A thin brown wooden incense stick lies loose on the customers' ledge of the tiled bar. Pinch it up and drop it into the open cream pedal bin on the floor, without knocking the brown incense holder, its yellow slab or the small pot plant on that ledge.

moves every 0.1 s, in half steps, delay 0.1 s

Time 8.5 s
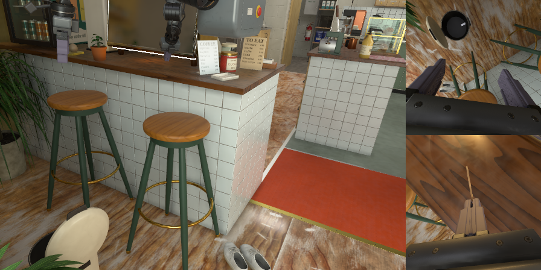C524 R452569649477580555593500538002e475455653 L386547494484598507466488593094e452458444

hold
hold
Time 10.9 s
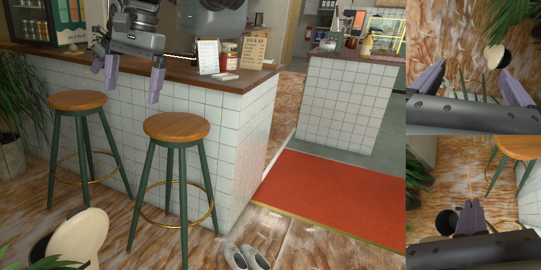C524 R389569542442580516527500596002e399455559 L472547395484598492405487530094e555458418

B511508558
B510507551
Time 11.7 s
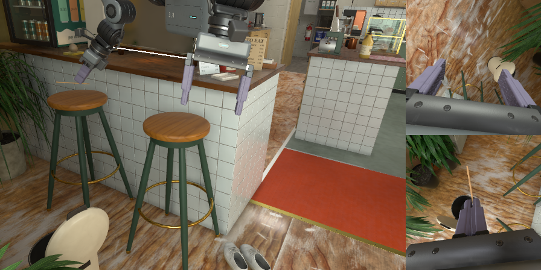C524 R391569506440580501502500600002e396455528 L508547385487598488401488505094e580458426

hold
hold
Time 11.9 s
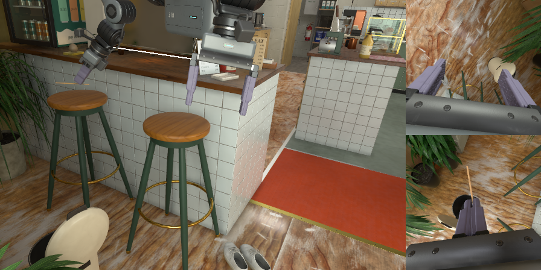C524 R391569506440580501502500600002e396455529 L508547385487598488401488505094e580458426

hold
hold
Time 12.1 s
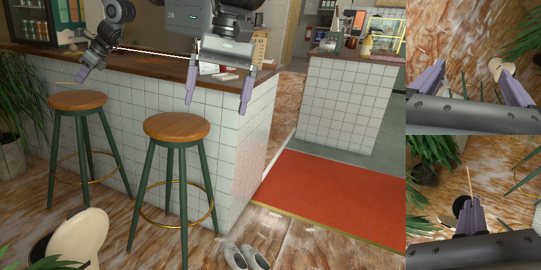C524 R391569506440580501502500600002e396455529 L508547385487598488401488505094e580458426

hold
R500504500 L500504500
R500510500e500510500 L500510500e500510500
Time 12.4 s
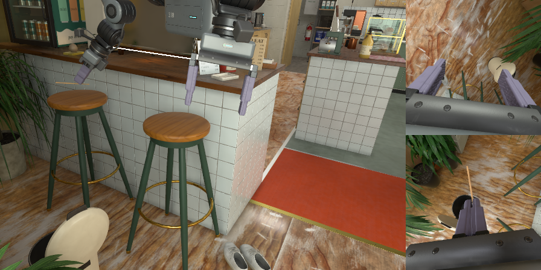C524 R391569506440580501502500600002e396456528 L508547385487598488401488505094e580458426

R500520500e500520502 L500520500e500522500
R500530500e500530502 L500530500e500532500
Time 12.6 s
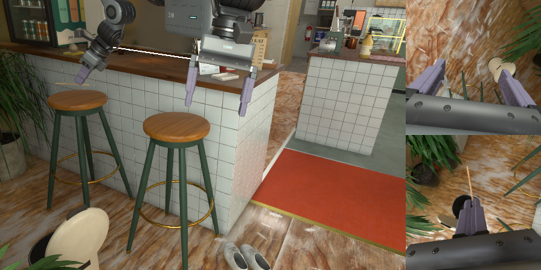C524 R391571506440580501502500600002e396458528 L508548385487598488401488505094e580461426

R500538500e500538500 L500538500e500538500
R500546500e500546498 L500546500e500542500
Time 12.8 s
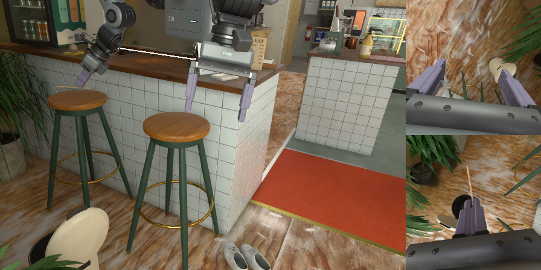C524 R391575506440580501502500600002e396462528 L508552385487598488401488505094e580465426

R500554500e500552496 L500554500e500548498
R500550500e500550496 L500552500e500548498
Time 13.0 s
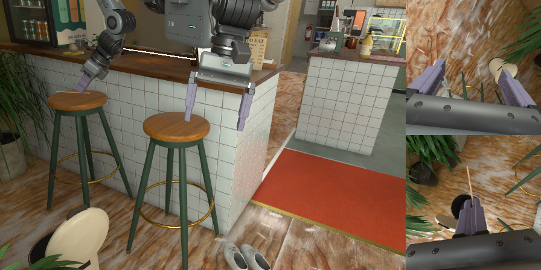C524 R391580506440580501502500600002e396468528 L508558385487598488401488505094e580470426

R500544500e500544500 L500544500e500544500
R500544500e500544500 L500542500e500542500
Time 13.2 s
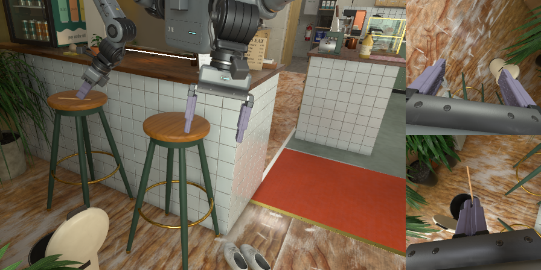C524 R391586506440580501502500600002e396473528 L508563385487598488401488505094e580475426

R500540502e500540502 L500540500e500542500
R500540500e500540500 L500540500e500542500
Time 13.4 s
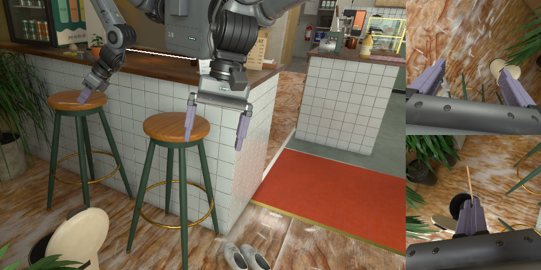C524 R391591506440580501502500600002e396477528 L508568385487598488401488505094e580480426

R500542500e500542500 L500542500e500542500
R500544500e500544500 L500544500e500542500
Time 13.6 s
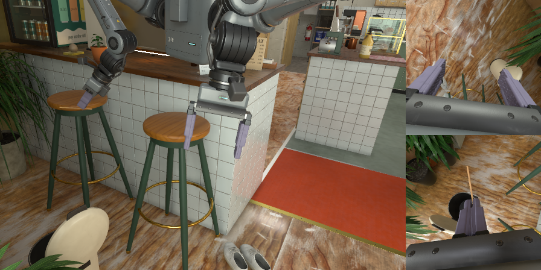C524 R391595506440580501502500600002e396482528 L508573385487598488401488505094e580484426

R500540500e500540500 L500540500e500542500
R500538500e500538500 L500536500e500538500
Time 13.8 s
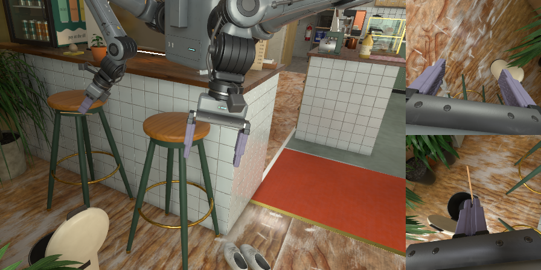C524 R391600506440580501502500600002e396487528 L508577385487598488401488505094e580489426

R500536500e500536500 L500536500e500536502
R500538500e500540500 L500540500e500538500
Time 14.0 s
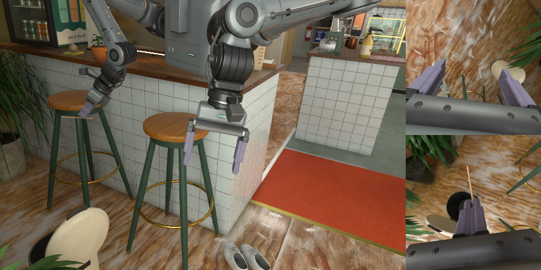C524 R391604506440580501502500600002e396491528 L508581385487598488401488505094e580493426

R502538500e500538500 L500538500e500540500
R500538500e500538500 L500538500e500540500
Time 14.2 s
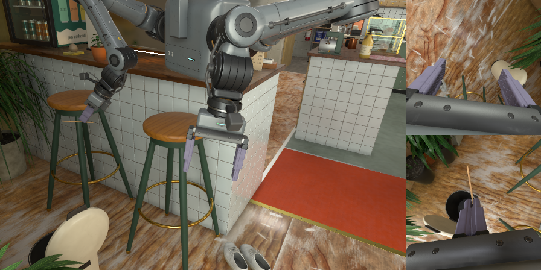C524 R391608506440580501502500600002e396495528 L508586385487598488401488505094e580497426

R500538500e500538500 L500538500e500538500
R500538500e500538500 L500538500e500538500
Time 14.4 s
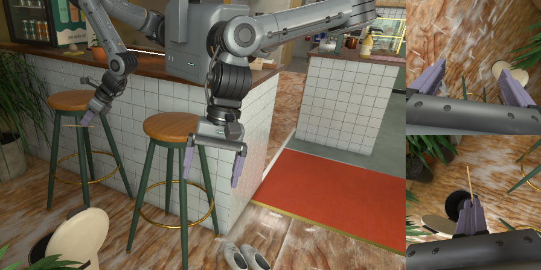C524 R391613506440580501502500600002e396499528 L508590385487598488401488505094e580502426

R500540500e500540500 L500540500e500538500
R500540500e500540500 L500540500e500538500
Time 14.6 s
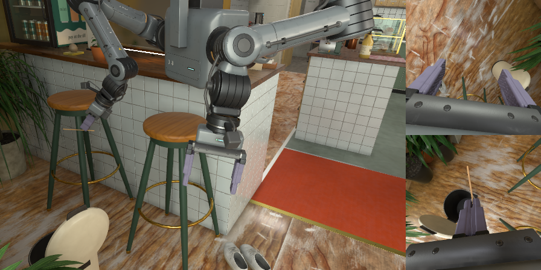C524 R391617506440580501502500600002e396504528 L508594385487598488401488505094e580506426

R500538500e500538500 L500538500e500538500
R500536500e500538502 L500536500e500538500
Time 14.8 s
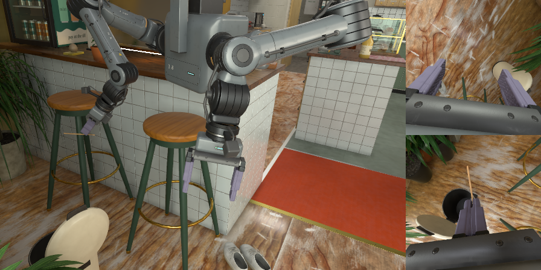C524 R391621506440580501502500600002e396508528 L508599385487598488401488505094e580510426

R500534500e500536502 L500534500e500538502
R500530500e501530506 L500528500e502536504
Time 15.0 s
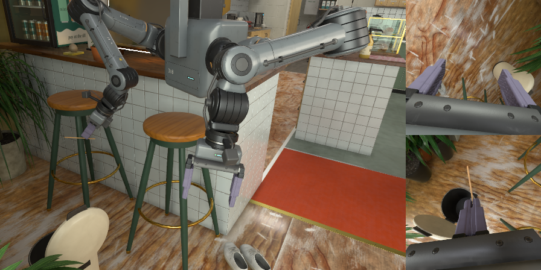C524 R391625506440580501502500600002e396512528 L508603385487598488401488505094e580514426

R500520500e502520504 L500520500e502524502
Re500510502 Le500510500
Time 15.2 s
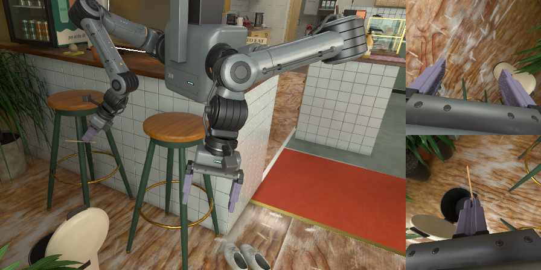C524 R391628506440580501502500600002e396514529 L508606385487598488401488505094e580518426

L500502500
hold
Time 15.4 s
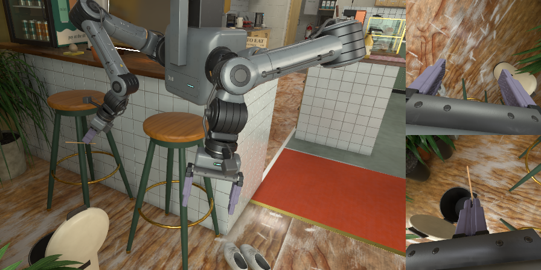C524 R391628506440580501502500600002e396515529 L508606385487598488401488505094e580518426

hold
R495524493500494500500
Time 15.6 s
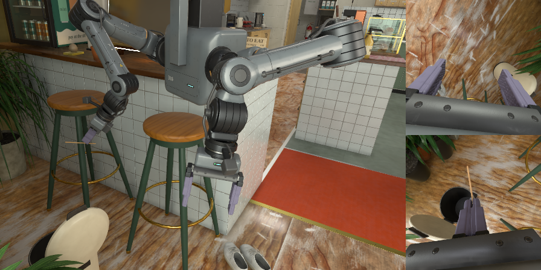C524 R391629506440580501502500600002e396515529 L508606385487598488401488505094e580518426

R489550485500486500500
R484576474500480498500
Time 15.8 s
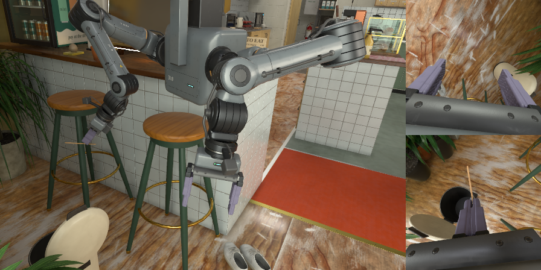C524 R390632505440580499498500600002e395519527 L508606385487598488401488505094e580518426

R479592464500474498500e477578492
R478600462500470498500e459602510
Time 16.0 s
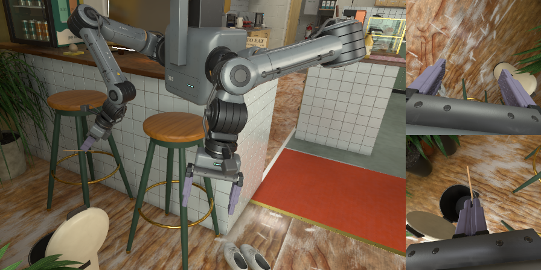C524 R388641502441581494490500600002e393527526 L508606385487598488401488505094e580518426

R476602461500470498500e447614531
R474602461500470500500e447618545
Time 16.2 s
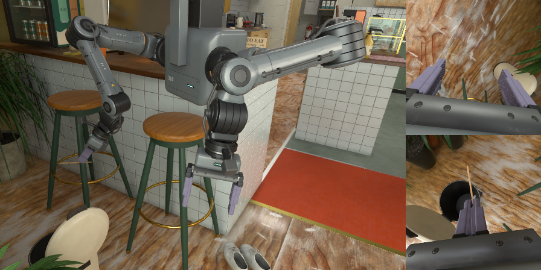C524 R386652497443581488479499598002e387539529 L508606385487598488401488505094e580518427

R474602459498470500500e455610554
R474600459498472498500e466596555
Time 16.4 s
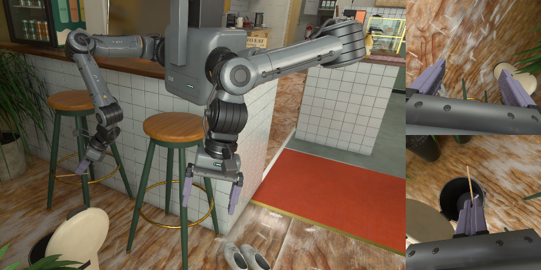C524 R383663493444581482469499595002e383552534 L508606385487598488401488505094e580518427

R472600459500472498500e477586550
R472600457500470498500e490584543
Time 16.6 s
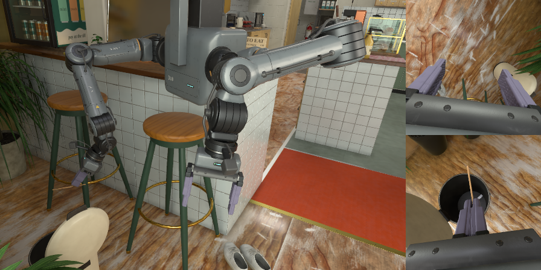C524 R380674488447581477459499591002e381562539 L508606385487598488401488505094e580518426

R472600459498470498500e501578532
R473600463498470498500e509578527
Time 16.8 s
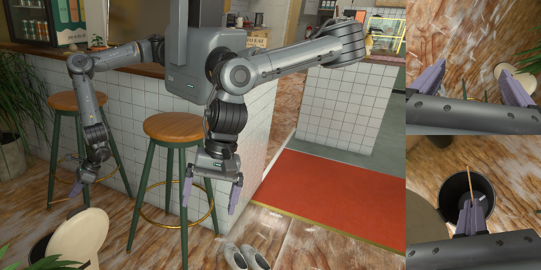C524 R377686484450582472450499586002e381570542 L508606385487598488401488505094e580518426

R479602466500470498500e520582524
R483604470500470498500e532590519
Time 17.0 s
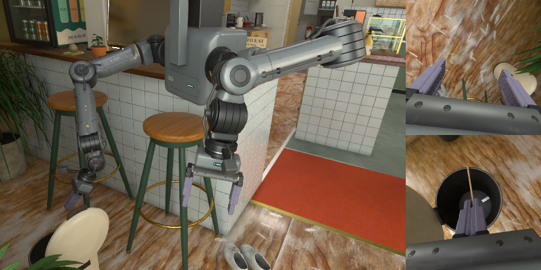C524 R374697480454582467440499580002e383580545 L508606385487598488401488505094e580518426

R488604475498470498500e543592516
R494590479498474498500e547584513
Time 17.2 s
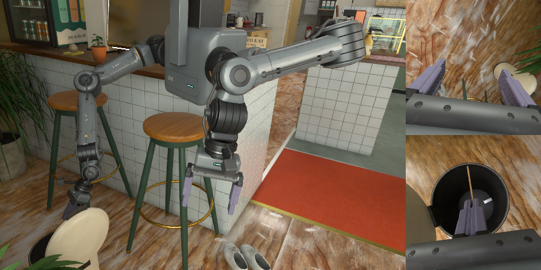C524 R372708477458583463432499573002e388590546 L508606385487598488401488505094e580518426

R497570488498480498500e547570511
R497548492498486500500e538550506
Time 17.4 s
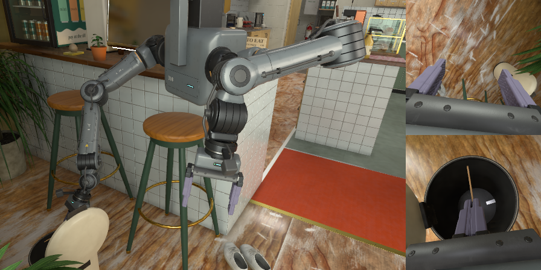C524 R371718475462583459426499567002e393598547 L508606385487598488401488505094e580518426

R499532494498490500500e528532501
R498516496e514516501
